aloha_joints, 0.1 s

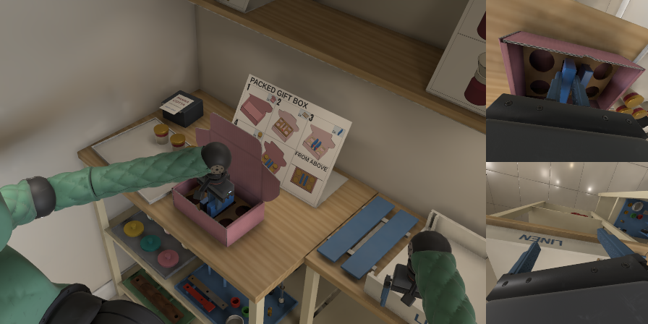R joints -2 81 -7 106 79 -84 16, 598 -673 135, 0 0 -100, 0 100 0, 110. L joints 56 13 -66 88 46 -103 39, 803 -80 89, 14 10 -99, 38 91 15, 19. Torso joints 812. Base. Camera -239 -563 1225, 71 27 -65, 36 -93 0
[0.982, 0.233, -1.149, 1.541, 0.800, -1.800, 0.677, 0.18, -0.034, 1.414, -0.122, 1.846, 1.373, -1.463, 0.288, 1.00, 0.812, 0.000, 0.000, 0.000]

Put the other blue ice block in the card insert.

[0.981, 0.225, -1.136, 1.527, 0.821, -1.800, 0.668, 0.00, -0.033, 1.413, -0.122, 1.845, 1.373, -1.463, 0.287, 1.00, 0.812, 0.000, 0.000, 0.000]
